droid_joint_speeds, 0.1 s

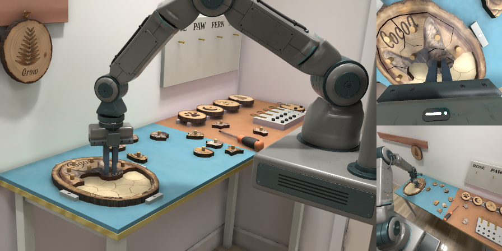R joints -39 54 -13 90 18 38 55, 551 285 810, 0 0 -100, -62 -79 0, 9. Torso joints 544. Base. Camera -277 1208 1331, 51 -80 -30, -83 -55 6

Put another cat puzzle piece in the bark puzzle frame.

[0.00, 0.00, 0.00, -0.01, 0.00, 0.02, 0.00, 0.75, -0.001, 0.000, 0.000, 0.00]
